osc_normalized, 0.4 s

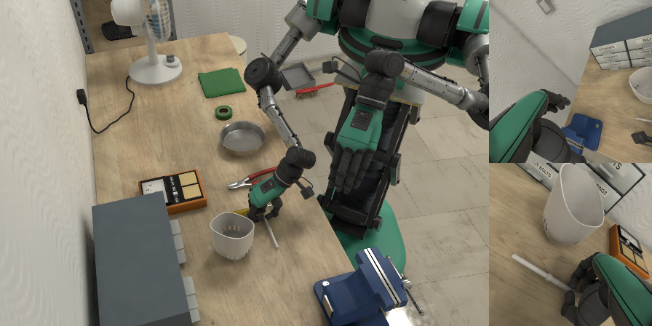R 567 -139 -5, 4 2 -100, 70 -72 1, 0, tips 18 36 106, 19 54 107, 7 44 68, -10 40 60, -21 40 54. L 593 61 328, 0 0 -100, -100 0 0, 96, tips 15 12 123, 21 -106 124, 4 -106 125, -13 -107 122, -28 -104 102. Camera 1282 211 1011, -62 -35 -70, -48 88 -2

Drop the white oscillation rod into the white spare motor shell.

[0.004, 0.002, 0.107, -0.031, -0.001, 0.042, 0.99, 0.000, 0.000, 0.000, 0.000, 0.000, 0.000, 0.000, 0.000, -0.025, 0.000, 0.005, -0.009, -0.008, 0.010, -0.020, 0.000, 0.000, 0.000, 0.000, 0.000, 0.000, -1.00, 0.000, 0.000, 0.000, 0.000, 0.000, 0.000, 0.000, 0.000, 0.000, 0.000, 0.000, 0.000, 0.000, 0.000, 0.000]
